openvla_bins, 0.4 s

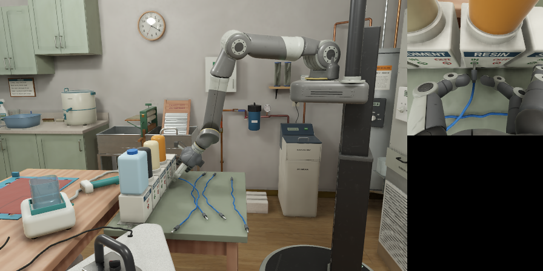R -135 197 1442, -59 75 30, 18 -24 95, 20, tips 0 -23 158, 30 122 159, 0 21 160, -30 123 158. Camera 1276, -2 -98 -21

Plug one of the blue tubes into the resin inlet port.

131 133 129 133 117 164 33 128 128 128 128 128 128 128 128 128 128 130 127
